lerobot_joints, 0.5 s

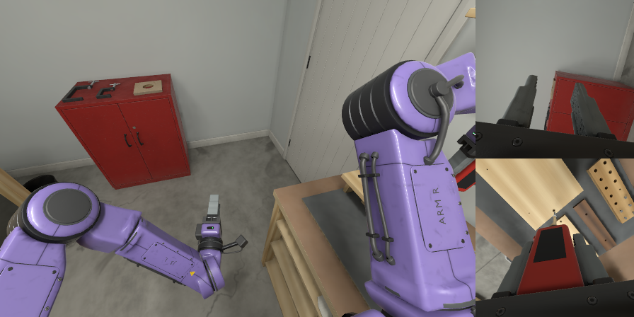R joints 130 0 -91 97 83 -104 146, 278 -611 322, 0 0 -100, -49 -87 0, 46. L joints 101 -3 41 113 -142 -122 -88, 490 -45 127, 96 -26 2, 2 0 -100, 44. Torso joints 784. Base. Head -15 43. Camera 130 -23 656, 70 -19 -68, -27 -96 0
{"right_j1.pos": 129.6, "right_j2.pos": -0.1, "right_j3.pos": -91.1, "right_j4.pos": 97.5, "right_j5.pos": 83.1, "right_j6.pos": -104.3, "right_j7.pos": 145.9, "right_grip.pos": 49, "left_j1.pos": 101.0, "left_j2.pos": -2.9, "left_j3.pos": 40.7, "left_j4.pos": 113.5, "left_j5.pos": -141.5, "left_j6.pos": -121.6, "left_j7.pos": -88.1, "left_grip.pos": 47, "t1.pos": 784.2, "forward.pos": 0.0, "left.pos": 0.0, "turn_left.pos": 0.0, "pan.pos": -15.5, "tilt.pos": 43.0}

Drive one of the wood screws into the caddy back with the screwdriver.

{"right_j1.pos": 128.7, "right_j2.pos": -0.5, "right_j3.pos": -90.1, "right_j4.pos": 99.7, "right_j5.pos": 83.6, "right_j6.pos": -101.8, "right_j7.pos": 144.3, "right_grip.pos": 39, "left_j1.pos": 101.0, "left_j2.pos": -2.9, "left_j3.pos": 40.7, "left_j4.pos": 113.5, "left_j5.pos": -141.5, "left_j6.pos": -121.7, "left_j7.pos": -88.0, "left_grip.pos": 47, "t1.pos": 784.3, "forward.pos": -0.1, "left.pos": 0.0, "turn_left.pos": 0.0, "pan.pos": -15.5, "tilt.pos": 43.0}
